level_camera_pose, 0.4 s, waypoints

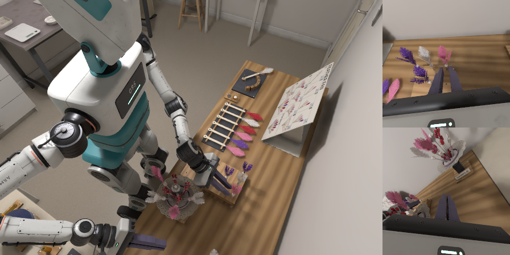R -107 870 128, 87 50 -6, -46 75 -48, 4. L 138 909 334, 61 74 -26, -39 -1 -92, 18. Base. Camera 1006, -1 82 58, 100 1 0
R473717282587550494454575452004 L535727334561574474461499408018 B500500500

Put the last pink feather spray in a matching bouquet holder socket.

R473717282587550494454575452007 L538732332
